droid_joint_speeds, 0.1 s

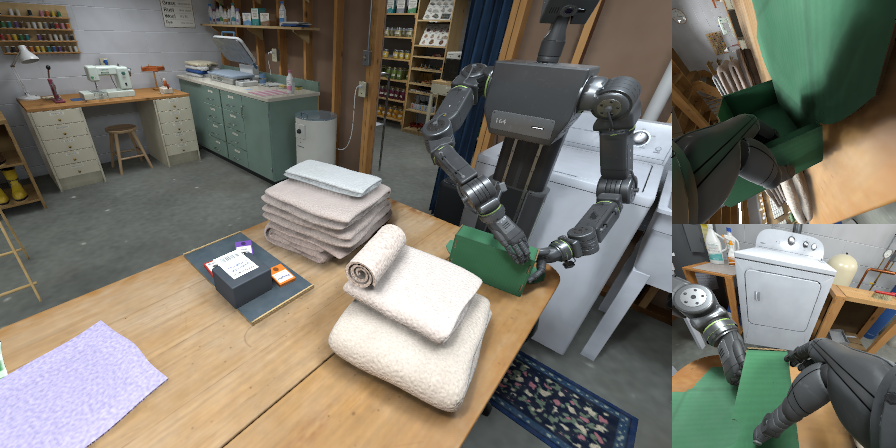R joints 61 -2 -82 55 99 -59 -20, 440 161 145, -49 5 -87, 26 96 -9, 81, tips 12 -10 103, 17 88 105, 4 89 106, -11 90 102, -23 87 86. L joints -24 19 1 104 79 -31 -144, 414 221 50, 87 11 -49, -11 99 3, 6, tips 9 -30 103, 18 -49 105, 4 -49 105, -10 -51 102, -23 -51 92. Torso joints 804. Base. Camera 1342 330 654, -63 -59 -51, -70 71 3

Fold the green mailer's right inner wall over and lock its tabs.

[0.00, 0.00, -0.01, 0.03, -0.01, 0.01, 0.04, 0.10, 0.000, 0.000, 0.000, 0.000, 0.000, 0.000, 0.000, 0.000, 0.000, 0.000, 0.000, 0.000, 0.000, 0.000, 0.000, 0.10, 0.03, -0.01, -0.06, -0.02, -0.02, 0.06, 1.00, 0.000, 0.000, 0.000, 0.000, 0.000, 0.000, 0.000, 0.000, 0.000, 0.000, 0.000, 0.000, 0.000, 0.000, 0.000, 0.000, 0.000, 0.000, 0.00]
